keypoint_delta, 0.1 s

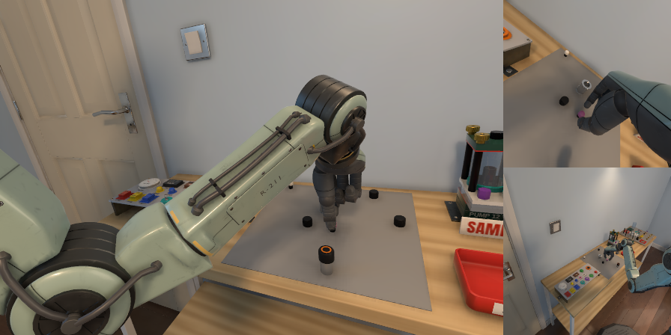R 125 294 468, 0 100 0, 42 0 91, 13, tips 19 33 149, 20 79 150, 8 52 90, -13 48 80. Camera 333, -4 35 93, 99 12 0

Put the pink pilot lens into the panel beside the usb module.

R500510500498500496502500504t500500500i500500500m500500500r500500500
